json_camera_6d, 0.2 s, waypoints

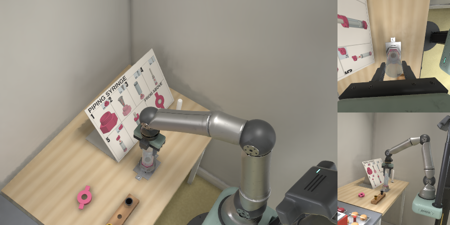R -78 143 1269, -8 55 83, 86 46 -23, 45. Camera 1300, 8 -55 -83
{"arm": {"position": [-0.078, 0.143, 1.269], "rotation": [0.509, -0.691, 0.513, 0.857, 0.463, -0.226], "gripper": 0.045}}

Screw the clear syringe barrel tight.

{"arm": {"position": [-0.078, 0.143, 1.269], "rotation": [0.824, -0.431, 0.369, 0.561, 0.715, -0.418], "gripper": 0.040}}
